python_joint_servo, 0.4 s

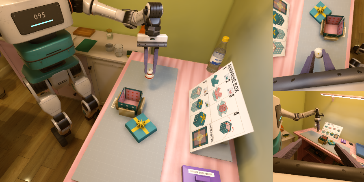R joints -15 35 66 139 -52 88 -33, 281 -252 278, 49 84 -22, 87 -49 8, 128. L joints 68 39 -40 81 -110 103 -16, 586 268 136, 22 -21 -95, -71 -71 0, 28. Torso joints 357. Base. Camera 968 -212 637, -48 49 -73, 70 71 2
right.servo_j([-0.270, 0.618, 1.146, 2.427, -0.906, 1.543, -0.573])
right.gripper.move(0.128)
left.servo_j([1.187, 0.681, -0.699, 1.407, -1.927, 1.803, -0.281])
left.gripper.move(0.028)
torso.move(0.357)
base.move(0.000, 0.000, 0.000)

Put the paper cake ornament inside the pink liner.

left.servo_j([1.245, 0.479, -0.791, 1.369, -1.993, 1.776, -0.123])
left.gripper.move(0.026)
